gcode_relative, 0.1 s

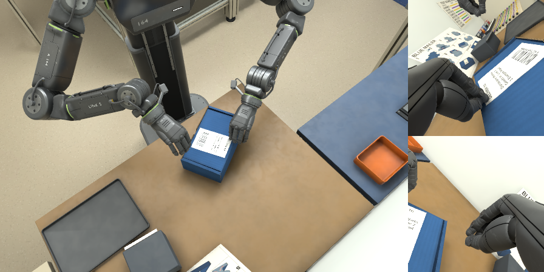R 504 -114 174, 29 12 -95, 88 36 31, 0, tips 12 35 105, 18 45 105, 4 43 106, -10 45 103, -23 46 92. L 509 42 86, 24 -33 -91, -53 75 -41, 0, tips 12 -41 99, 20 -40 105, 3 -41 105, -11 -42 102, -23 -44 92. Base. Camera 891 -197 938, -45 17 -88, 45 89 -6

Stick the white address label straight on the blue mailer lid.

T1 G91 G1 X0.9 Y11.9 Z-3.2 A0.3 B-0.4 C1.2 S0.0
T1 M100 (thumb) 0.5 2.1 -1.3
T1 M100 (ring) -0.1 -1.0 0.1
T2 G91 G1 X-0.2 Y1.2 Z11.1 A-0.1 B0.0 C0.4 S0.0
T2 M100 (index) 0.0 -1.2 0.2
